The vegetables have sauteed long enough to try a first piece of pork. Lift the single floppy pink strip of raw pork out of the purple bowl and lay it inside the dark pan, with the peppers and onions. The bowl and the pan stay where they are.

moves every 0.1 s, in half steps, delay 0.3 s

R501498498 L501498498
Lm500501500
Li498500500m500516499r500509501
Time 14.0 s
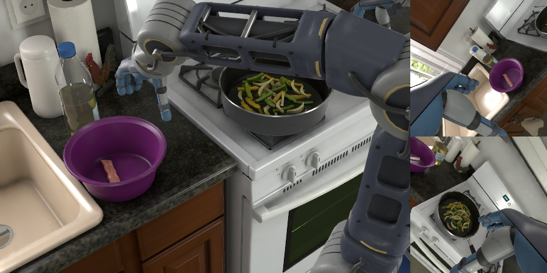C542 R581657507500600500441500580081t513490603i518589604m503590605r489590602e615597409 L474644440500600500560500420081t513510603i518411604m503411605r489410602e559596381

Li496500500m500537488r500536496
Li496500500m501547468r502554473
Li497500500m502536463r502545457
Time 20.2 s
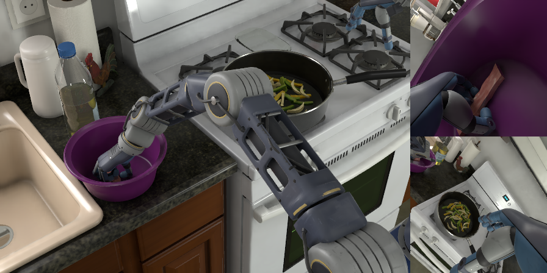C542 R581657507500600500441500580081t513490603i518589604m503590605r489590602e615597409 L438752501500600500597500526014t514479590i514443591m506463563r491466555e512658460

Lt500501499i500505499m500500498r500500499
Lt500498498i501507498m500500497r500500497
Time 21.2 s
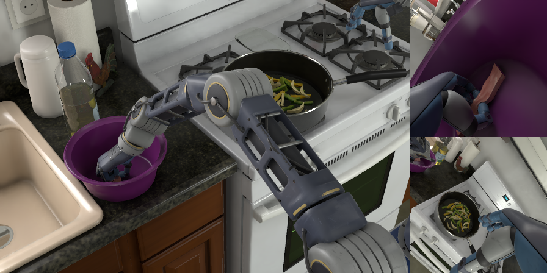C542 R581657507500600500441500580081t513490603i518589604m503590605r489590602e615597409 L438753501500600500597500526003t515474589i516453589m506463557r491466551e512659460

L503500499m500500498r500499498
L503490497i501505499
L503478497t501494498i501505498m500499499r500499499
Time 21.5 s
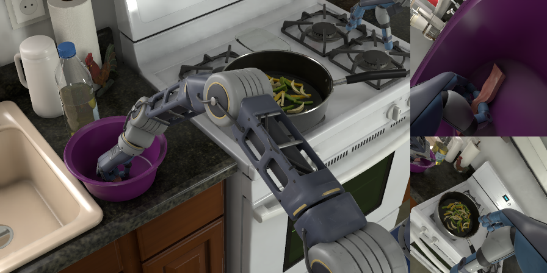C542 R581657507500600500441500580081t513490603i518589604m503590605r489590602e615597409 L438753501500600500597500526002t515473589i516454590m506463555r491466549e512659460

L501464498i501506498r500499499e497476489
L501454498t501493498
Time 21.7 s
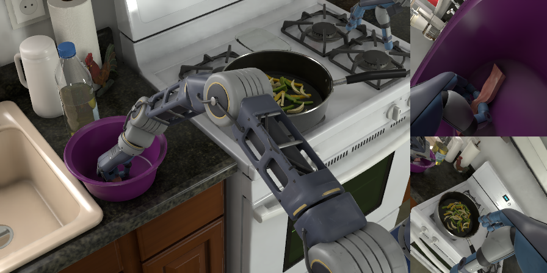C542 R581657507500600500441500580081t513490603i518589604m503590605r489590602e615597409 L438753501500600500597500526002t514473590i516455590m506463554r491465548e512658460

L499442497
L503434499i501506497
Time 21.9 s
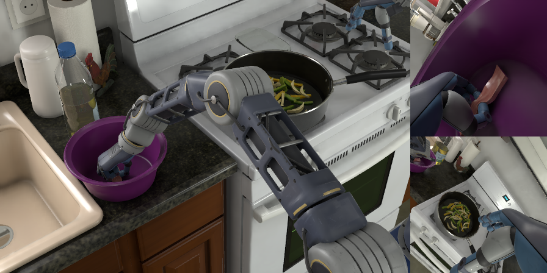C542 R581657507500600500441500580081t513490603i518589604m503590605r489590602e615597409 L438751501500600500597500526001t514473590i516455591m506463553r491465548e512657459

L504424499t501493497
L508416502
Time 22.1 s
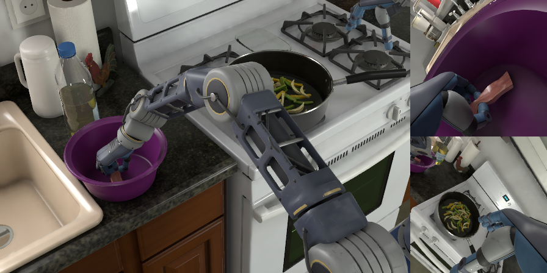C542 R581657507500600500441500580081t513490603i518589604m503590605r489590602e615597409 L438746501500600500597500526001t514473590i516456591m506462553r491464547e512654458

L513410506500506500500
L516408507500512500500
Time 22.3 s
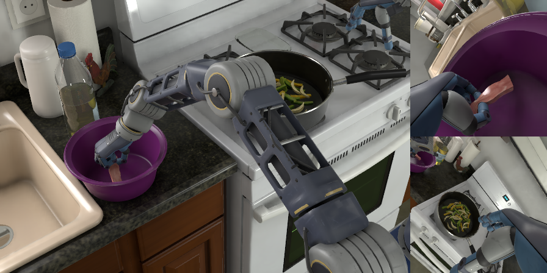C542 R581657507500600500441500580081t513490603i518589604m503590605r489590602e615597409 L438737501500600500597500526000t514472590i516456591m506462553r491464547e513647455

L522412509500514500500
L523420512500514500500
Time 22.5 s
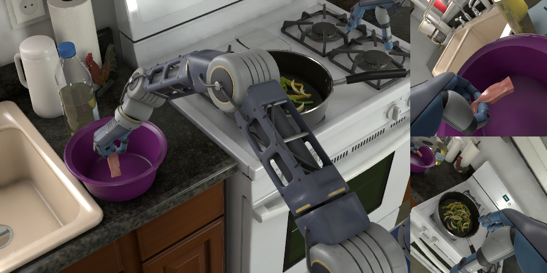C542 R581657507500600500441500580081t513490603i518589604m503590605r489590602e615597409 L439730502500600500597500526000t514472590i516457591m506462553r491464547e514644454

L523432512500512500500
L520446509500508500500
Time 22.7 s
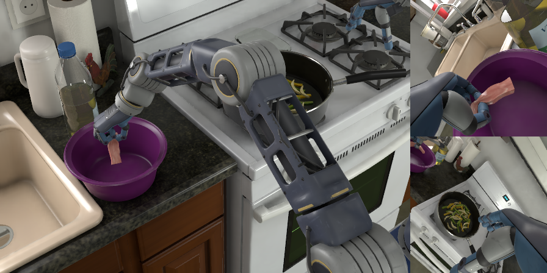C542 R581657507500600500441500580081t513490603i518589604m503590605r489590602e615597409 L440720503500600500598500522000t514472590i516457591m506462553r491464547e516638451

L513470504500504500500
hold
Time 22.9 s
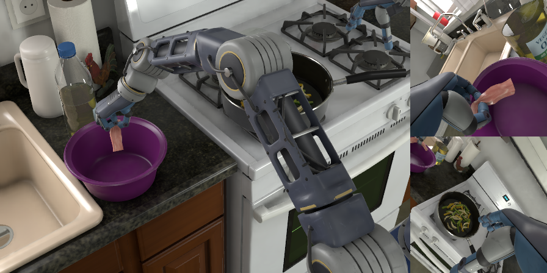C542 R581657507500600500441500580081t513490603i518589604m503590605r489590602e615597409 L443712504500600500599500516000t514472590i516457591m506462553r491464547e518633449

hold
hold
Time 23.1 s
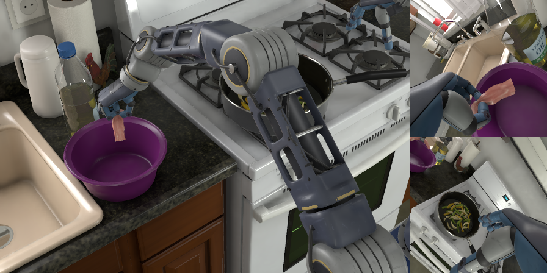C542 R581657507500600500441500580081t513490603i518589604m503590605r489590602e615597409 L445706505500600500599500513000t514472590i516457591m506462553r491464547e520630447

L520498509500504500500
L544496521500510500500
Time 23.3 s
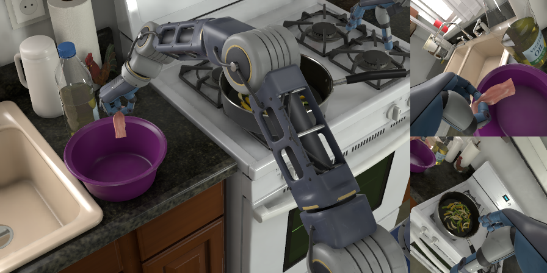C542 R581657507500600500441500580081t513490603i518589604m503590605r489590602e615597409 L446705506500600500599500512000t514472590i516457591m506462553r491464547e520630447

L563496533502512501500t501493497e525488502
L574496539502514501500
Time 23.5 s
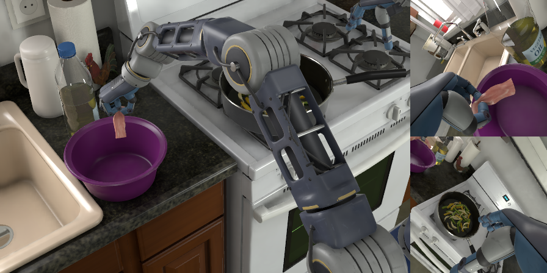C542 R581657507500600500441500580081t513490603i518589604m503590605r489590602e615597409 L446705506500600500599500512000t514472590i516457591m506462553r491464547e520630447

L584496544500518500500
L591496549500520500500i501506497
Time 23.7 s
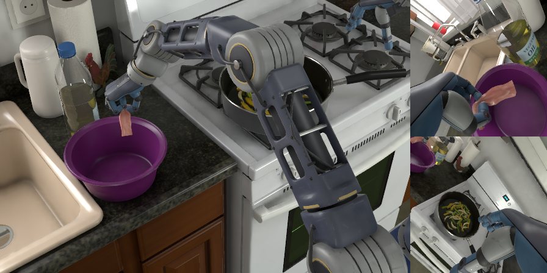C542 R581657507500600500441500580081t513490603i518589604m503590605r489590602e615597409 L450705508500600500600500509000t514472590i516457591m506462553r491464547e522629447

L595496550500518500500
L595494550500518500500
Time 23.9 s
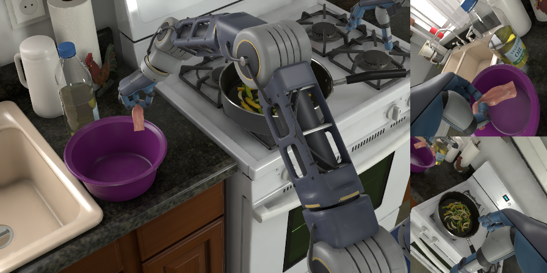C542 R581657507500600500441500580081t513490603i518589604m503590605r489590602e615597409 L458705512500600500600500504000t514471590i516457591m506462553r491464547e526627447

L595496550500520500500
L593496551500520500500t501493497
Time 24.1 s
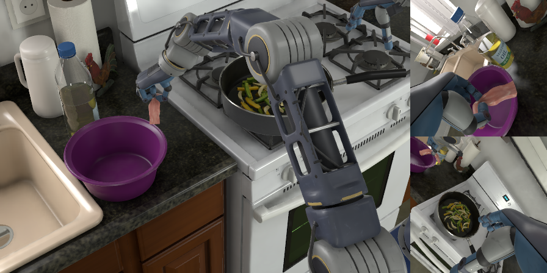C542 R581657507500600500441500580081t513490603i518589604m503590605r489590602e615597409 L470704519500600500600500495000t514471590i516457591m506462553r491464547e533626449

L595496552500520500500
L595496550500520500500
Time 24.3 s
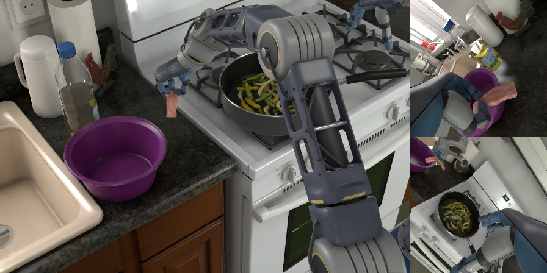C542 R581657507500600500441500580081t513490603i518589604m503590605r489590602e615597409 L478704524500600500599500489000t514471590i516457591m506462553r491464547e535626450

L593496549501518498500
L593496549501518498500
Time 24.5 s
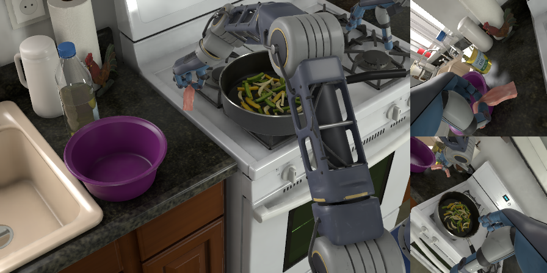C542 R581657507500600500441500580081t513490603i518589604m503590605r489590602e615597409 L488704529500600500598500482000t514471590i516457591m506462553r491464547e539626451

L595502550500520500500
L593508549500520500500
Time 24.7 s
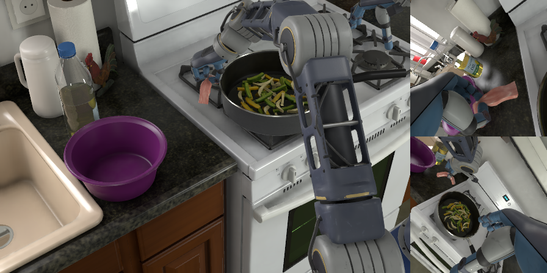C542 R581657507500600500441500580081t513490603i518589604m503590605r489590602e615597409 L501704536500600500596500473000t514471590i516457591m506462553r491464547e545628454

L588516548500514500500
L582526544502510501500e526540530
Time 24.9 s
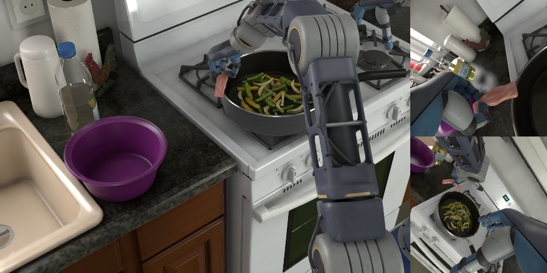C542 R581657507500600500441500580081t513490603i518589604m503590605r489590602e615597409 L509703541500600500595500468000t514471590i516457591m506462553r491464547e547629455

L574538539
L561546533
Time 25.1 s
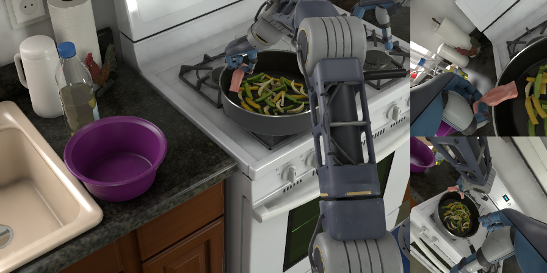C542 R581657507500600500441500580081t513490603i518589604m503590605r489590602e615597409 L519704546500600500592500461000t514471590i516457591m506462553r491464547e551632457

L547554524
L533556515
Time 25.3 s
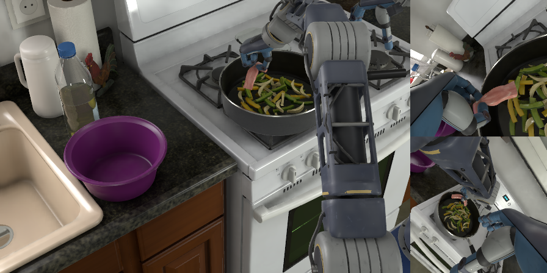C542 R581657507500600500441500580081t513490603i518589604m503590605r489590602e615597409 L528707551500600500590500457000t514471590i516457591m506462553r491464547e554636460

L522554509
L515550507
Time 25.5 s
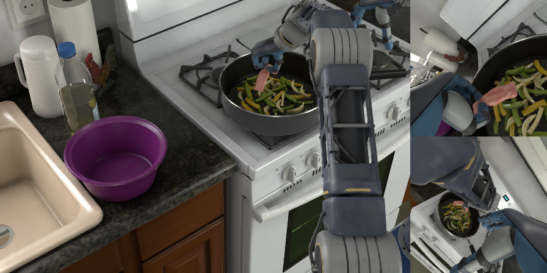C542 R581657507500600500441500580081t513490603i518589604m503590605r489590602e615597409 L536714556500600500590500457000t514471590i516457591m506462553r491464547e558644465

L510544503e498530514
L506536500
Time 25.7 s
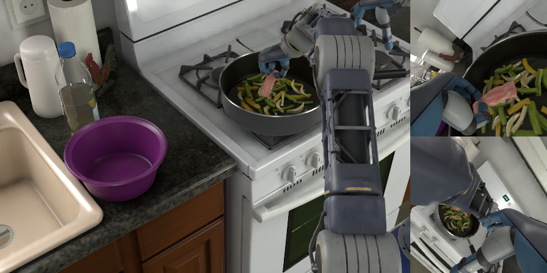C542 R581657507500600500441500580081t513490603i518589604m503590605r489590602e615597409 L539719557500600500590500457000t514471590i516457591m506462553r491464547e559647466

L503528499
L501522498
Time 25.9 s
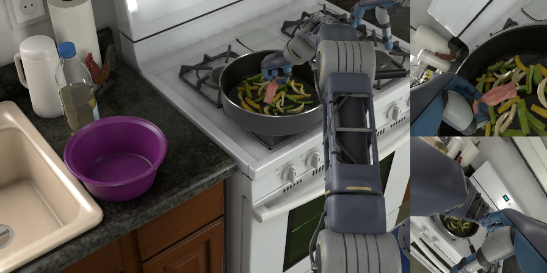C542 R581657507500600500441500580081t513490603i518589604m503590605r489590602e615597409 L540725558500600500590500457000t514471590i516457591m506462553r491464547e560651468

L501510498
L501502498
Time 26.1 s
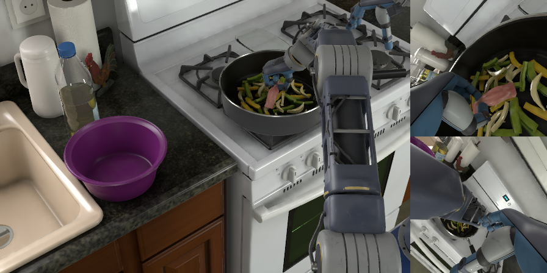C542 R581657507500600500441500580081t513490603i518589604m503590605r489590602e615597409 L541729559500600500590500457000t514471590i516457591m506462553r491464547e560653469

hold
hold
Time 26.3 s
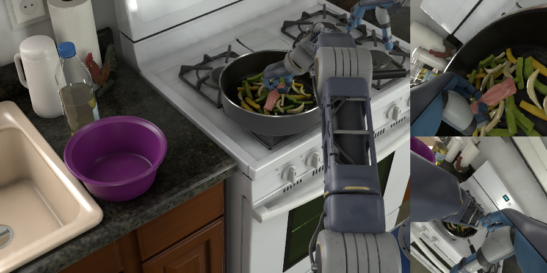C542 R581657507500600500441500580081t513490603i518589604m503590605r489590602e615597409 L541732559500600500590500457000t513471590i516457591m506462553r491464547e560654470

hold
hold
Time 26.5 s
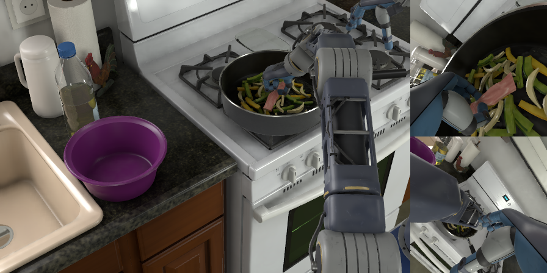C542 R581657507500600500441500580081t513490603i518589604m503590605r489590602e615597409 L541732559500600500590500457000t513471590i516457591m506462553r491464547e560655470

Le485502501
hold
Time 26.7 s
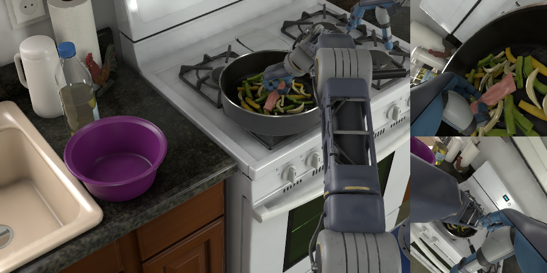C542 R581657507500600500441500580081t513490603i518589604m503590605r489590602e615597409 L541732559500600500590500457000t513471590i516457591m506462553r491464547e560655470

L499498497t502495498i501503499r500500501e484502503
L503502499t501504501i499491501m500501504r500501504
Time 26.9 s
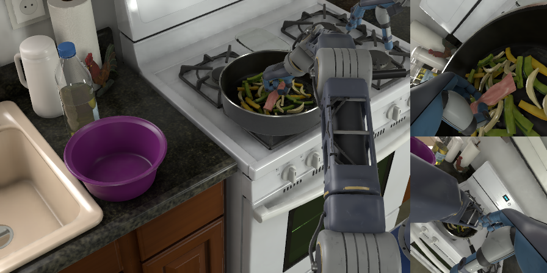C542 R581657507500600500441500580081t513490603i518589604m503590605r489590602e615597409 L541732559500600500590500457000t513471590i516457591m506462553r491464547e560655470

Lt499514501i497479501m499500505r500502506
L501500498t498516501i496476500m499502507r500500506
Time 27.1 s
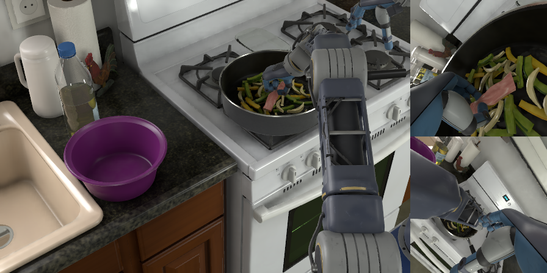C542 R581657507500600500441500580081t513490603i518589604m503590605r489590602e615597409 L541732559500600500590500457000t513471590i516457591m506462553r491464547e557655470

Lt498514500i497481499m500501506r500501505
Lt499508499i499491499
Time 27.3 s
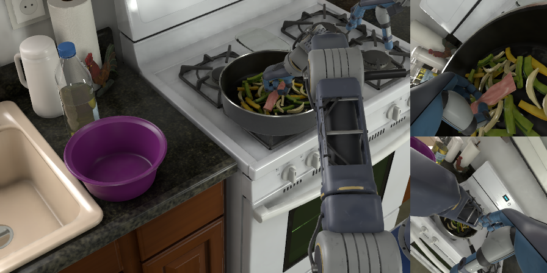C542 R581657507500600500441500580081t513490603i518589604m503590605r489590602e615597409 L541733559500600500590500457001t514472591i516455592m506462554r491464548e557655470

hold
L501496496
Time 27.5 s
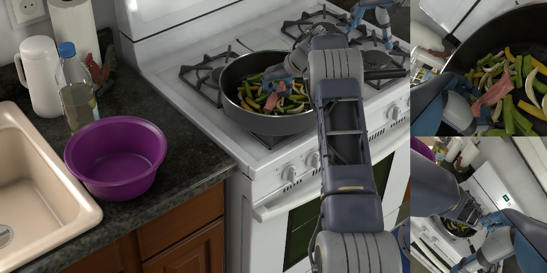C542 R581657507500600500441500580081t513490603i518589604m503590605r489590602e615597409 L541733559500600500590500457018t513482592i514440592m505463558r491465552e557655470

L501488496t501501499
L501476498t501500500
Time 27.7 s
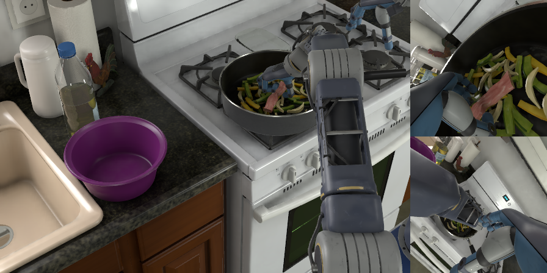C542 R581657507500600500441500580081t513490603i518589604m503590605r489590602e615597409 L541733559500600500590500457028t512488592i513431591m505464561r491466555e557655470

L501464498
L501452498
